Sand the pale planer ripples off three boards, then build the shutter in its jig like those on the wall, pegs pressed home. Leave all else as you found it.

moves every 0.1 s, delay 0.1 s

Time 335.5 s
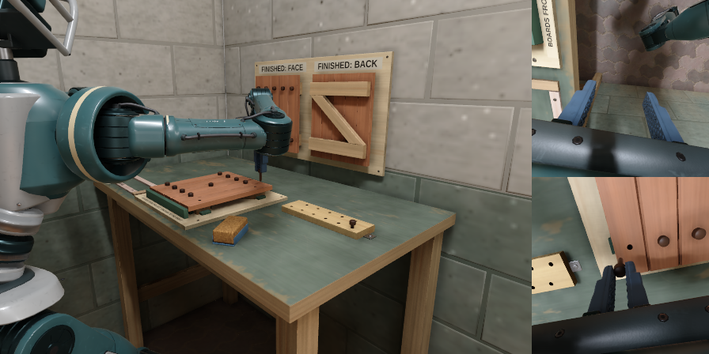C515 R494566519500600500435500576015e501527447 L373565503500600500416500445060e303521529

hold
hold
R499506498
R497512496
R498512497
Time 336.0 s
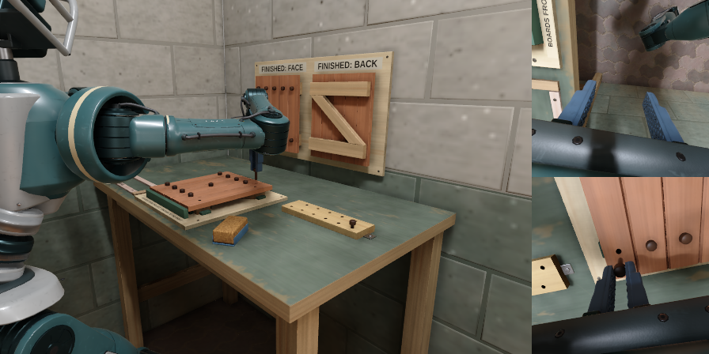C515 R492568519500600500435500576015e502528447 L373565503500600500416500445060e303521529

R500508499
R500506499
R500505499
R500505500
R500506500
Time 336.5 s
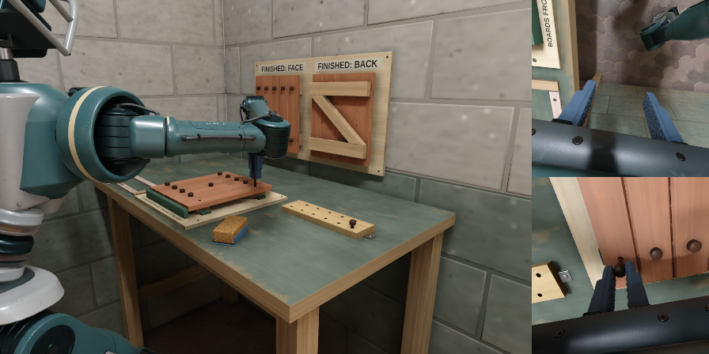C515 R492571519500600500435500576015e502529446 L373565503500600500416500445060e303521529

R500508500
R500510500
R500512500
R500514500
R500515500
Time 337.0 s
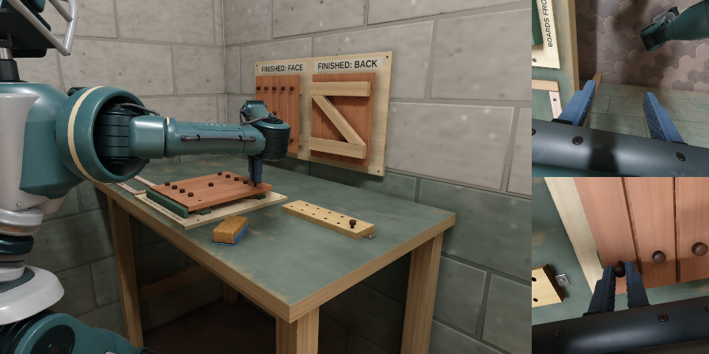C515 R492576519500600500435500576015e502531446 L373565503500600500416500445060e303521529

R500517500
R501520500
R500517499
R500509499
R500504499
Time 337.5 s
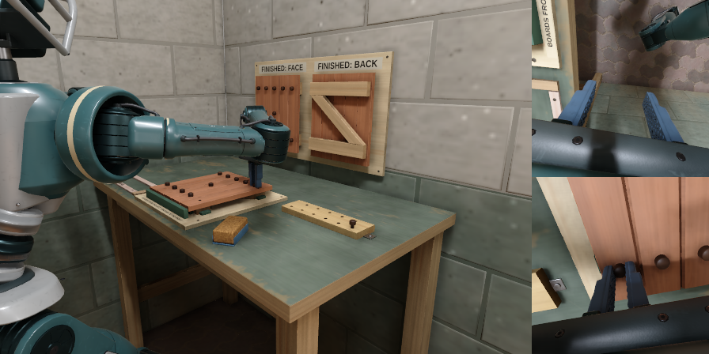C515 R492578519500600501435499576015e502532446 L373565502501600500416501445060e303521529

R500503499
hold
hold
R500503499499500500518
R500502499
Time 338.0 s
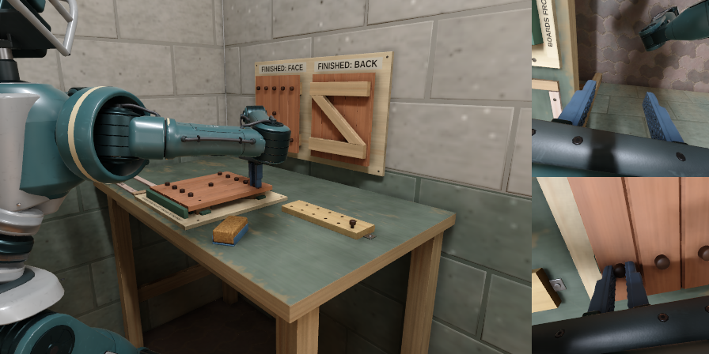C515 R492578519500600500435500576020e502532446 L373565503500600500416500445060e303521529

R500501499
R500499500
R501491499
R505483494
R517485481
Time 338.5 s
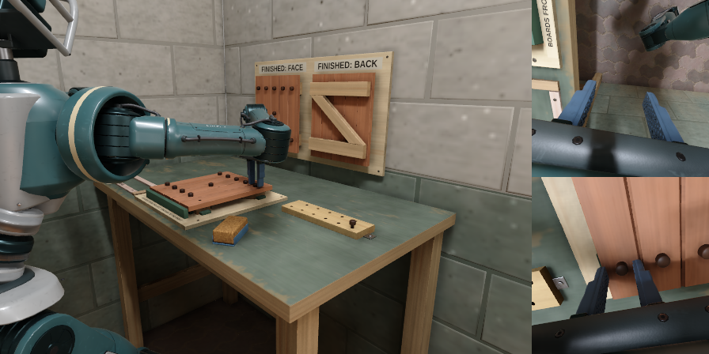C515 R493575518500600500435500576033e502531445 L373565503500600500416500445060e303521529

R528492469
R534498461
R535500459
R535500460
R536500460500500500500
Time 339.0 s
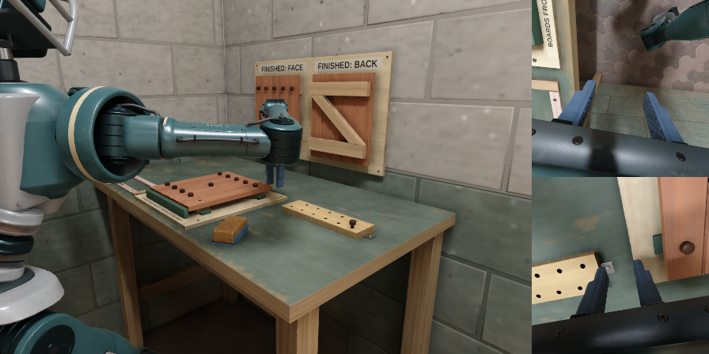C515 R510573498500600500435500576033e507529425 L373565503500600500416500445060e303521529

R536500459
R535500459
R535500460
R536500459
R536500459
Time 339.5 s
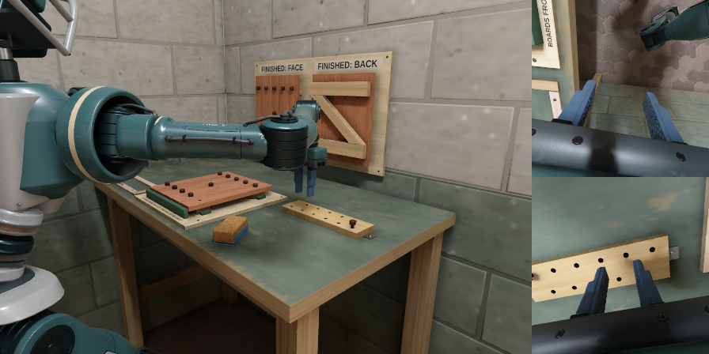C515 R530573476500600500435500576033e507526406 L373565503500600500416500445060e303521529

R536500459
R535500460
R534501460
R531509464
R526517471
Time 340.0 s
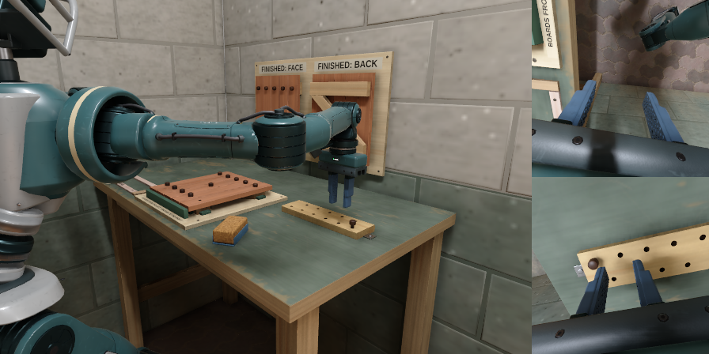C515 R548574455500600500435500576033e505523395 L373565503500600500416500445060e303521529

R515522483
R505521494
R500513500
hold
hold
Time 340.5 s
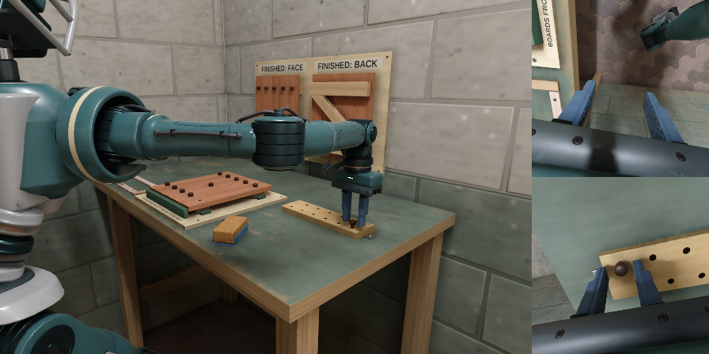C515 R552582451500600500435500576033e505523394 L373565503500600500416500445060e303521529

hold
R500500500500500500468
hold
hold
hold
hold
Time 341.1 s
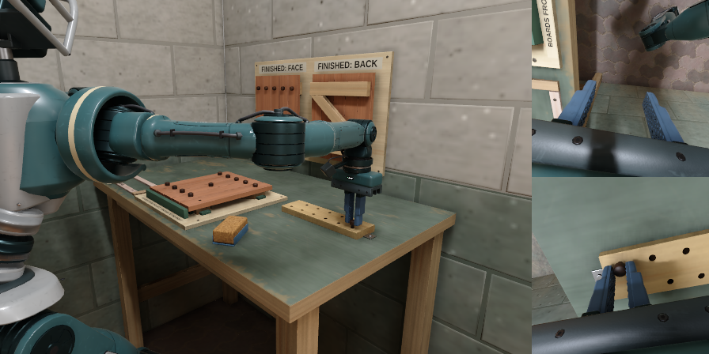C515 R552582451500600500435500576015e505523394 L373565503500600500416500445060e303521529

hold
R500498500
R500489500
R499478500
R492466503
R483461507
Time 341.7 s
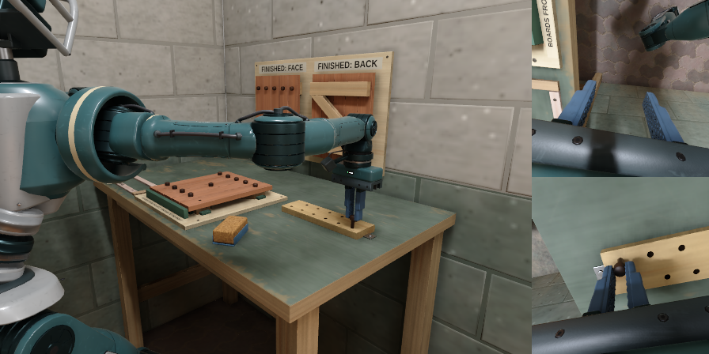C515 R552578451500600500435500576015e505523394 L373565503500600500416500445060e303521529

R468471513
R456486517
R450496519
R448499520
R448500521
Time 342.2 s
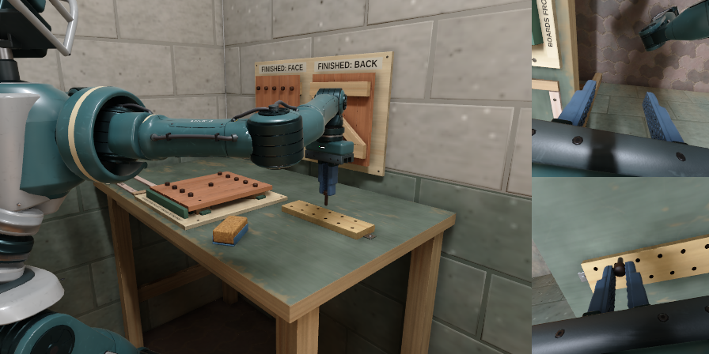C515 R534565458501600500435501576015e504521391 L373565503500600500416500445060e303521529

R448501521
R448501520
R448501520
R448500520
R448500520e507505524
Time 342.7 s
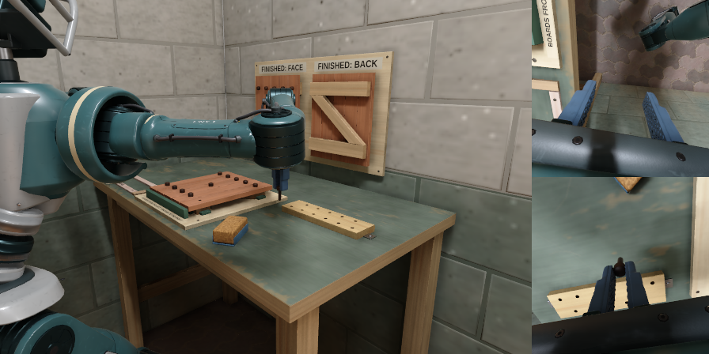C515 R503565469501600500435501576015e506523397 L373565503500600500416500445060e303521529

R448500520
R449500520
R448501520
R448500521
R450500520e500497546
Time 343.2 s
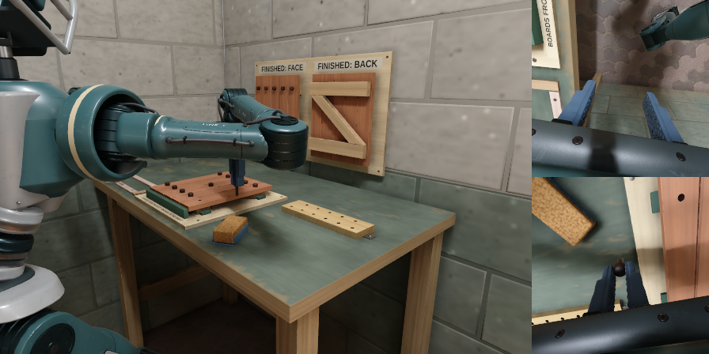C515 R475566480501600500435501576015e508529418 L373565503500600500416500445060e303521529

R453500518e498493543
R463499514
R474500509
R487500505
hold
